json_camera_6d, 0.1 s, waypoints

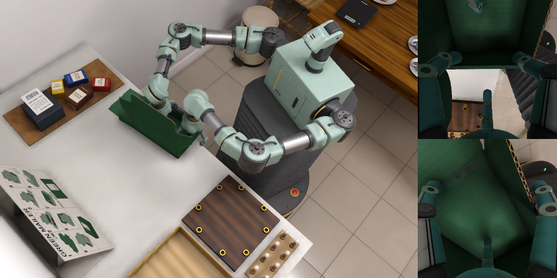R -196 -89 1722, 0 36 93, 99 14 -6, 142, tips 0 -83 146, 71 41 147, -71 43 146. L -72 -14 1618, -12 49 87, 10 -86 50, 91, tips 0 53 147, 46 -27 147, -46 -27 147. Base. Camera 1489, 11 -49 -86
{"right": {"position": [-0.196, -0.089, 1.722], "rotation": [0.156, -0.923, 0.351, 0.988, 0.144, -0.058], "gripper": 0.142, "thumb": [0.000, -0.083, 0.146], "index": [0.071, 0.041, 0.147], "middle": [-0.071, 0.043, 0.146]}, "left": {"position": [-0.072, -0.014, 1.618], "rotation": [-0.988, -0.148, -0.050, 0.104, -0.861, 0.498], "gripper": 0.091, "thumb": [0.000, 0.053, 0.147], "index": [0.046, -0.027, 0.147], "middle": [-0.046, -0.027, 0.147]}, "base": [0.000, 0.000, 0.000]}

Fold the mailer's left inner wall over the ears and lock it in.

{"right": {"position": [-0.196, -0.087, 1.732], "rotation": [0.165, -0.934, 0.316, 0.986, 0.154, -0.059], "gripper": 0.134, "thumb": [0.000, -0.074, 0.149], "index": [0.071, 0.040, 0.147], "middle": [-0.061, 0.027, 0.151]}, "left": {"position": [-0.055, -0.005, 1.609], "rotation": [-0.988, -0.145, -0.044, 0.104, -0.859, 0.502], "gripper": 0.091, "thumb": [0.000, 0.054, 0.147], "index": [0.047, -0.027, 0.146], "middle": [-0.047, -0.027, 0.147]}, "base": [0.000, 0.001, 0.000]}
